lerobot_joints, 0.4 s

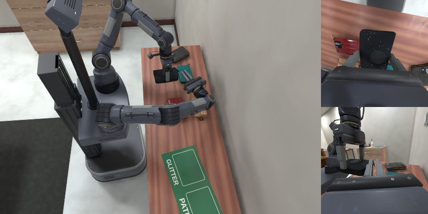R joints 15 65 26 67 47 89 61, 521 1 152, -37 92 12, 93 37 0, 8. L joints 0 30 38 98 -28 67 -132, 420 29 138, 0 -17 -98, 1 98 -17, 89. Torso joints 464. Base. Camera 193 -875 1210, 12 53 -84, 98 -20 1
{"right_j1.pos": 15.2, "right_j2.pos": 64.5, "right_j3.pos": 26.3, "right_j4.pos": 66.9, "right_j5.pos": 46.9, "right_j6.pos": 89.2, "right_j7.pos": 61.3, "right_grip.pos": 7, "left_j1.pos": -0.2, "left_j2.pos": 29.7, "left_j3.pos": 38.0, "left_j4.pos": 97.7, "left_j5.pos": -28.2, "left_j6.pos": 67.2, "left_j7.pos": -132.2, "left_grip.pos": 81, "t1.pos": 463.7, "forward.pos": 0.0, "left.pos": 0.0, "turn_left.pos": 0.0}

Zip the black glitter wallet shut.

{"right_j1.pos": 15.1, "right_j2.pos": 64.6, "right_j3.pos": 26.3, "right_j4.pos": 66.9, "right_j5.pos": 46.9, "right_j6.pos": 89.2, "right_j7.pos": 61.3, "right_grip.pos": 8, "left_j1.pos": -1.8, "left_j2.pos": 36.4, "left_j3.pos": 30.1, "left_j4.pos": 107.4, "left_j5.pos": -36.6, "left_j6.pos": 49.8, "left_j7.pos": -118.2, "left_grip.pos": 76, "t1.pos": 463.8, "forward.pos": 0.0, "left.pos": 0.0, "turn_left.pos": 0.0}
